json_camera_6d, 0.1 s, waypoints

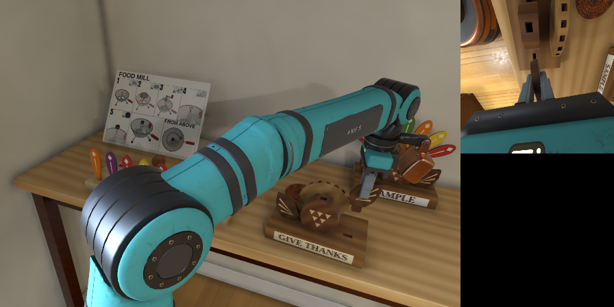R 321 89 760, -5 87 49, 26 -46 85, 13. Camera 606, 4 -88 -48
{"arm": {"position": [0.321, 0.089, 0.760], "rotation": [-0.965, -0.165, 0.202, 0.256, -0.460, 0.850], "gripper": 0.013}}

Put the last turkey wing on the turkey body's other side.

{"arm": {"position": [0.316, 0.148, 0.782], "rotation": [-0.915, -0.224, 0.335, 0.402, -0.430, 0.809], "gripper": 0.000}}
